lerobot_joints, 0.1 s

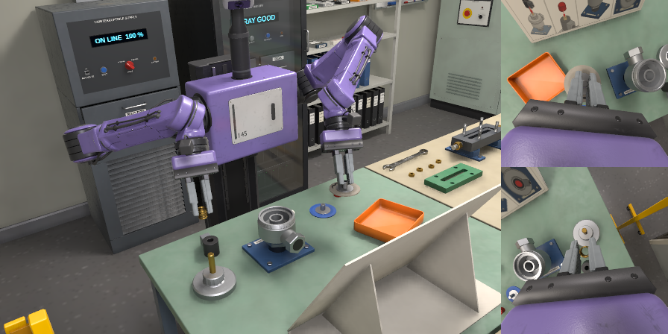R joints 106 83 95 121 43 109 19, 490 -379 177, 46 -15 -88, -30 -95 0, 19. L joints 135 15 55 98 95 50 32, 562 -26 160, 48 -27 -83, -49 -87 0, 13. Torso joints 675. Camera 1247 -690 666, -78 45 -44, 53 85 -7
{"right_j1.pos": 105.7, "right_j2.pos": 83.3, "right_j3.pos": 94.7, "right_j4.pos": 121.1, "right_j5.pos": 43.4, "right_j6.pos": 109.1, "right_j7.pos": 18.6, "right_grip.pos": 21, "left_j1.pos": 135.1, "left_j2.pos": 15.3, "left_j3.pos": 54.7, "left_j4.pos": 97.9, "left_j5.pos": 95.2, "left_j6.pos": 49.8, "left_j7.pos": 32.4, "left_grip.pos": 14, "t1.pos": 674.7}

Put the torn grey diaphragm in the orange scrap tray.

{"right_j1.pos": 105.7, "right_j2.pos": 83.3, "right_j3.pos": 94.7, "right_j4.pos": 121.1, "right_j5.pos": 43.3, "right_j6.pos": 109.1, "right_j7.pos": 18.6, "right_grip.pos": 0, "left_j1.pos": 135.9, "left_j2.pos": 21.0, "left_j3.pos": 48.9, "left_j4.pos": 100.6, "left_j5.pos": 92.3, "left_j6.pos": 48.0, "left_j7.pos": 35.8, "left_grip.pos": 0, "t1.pos": 675.3}
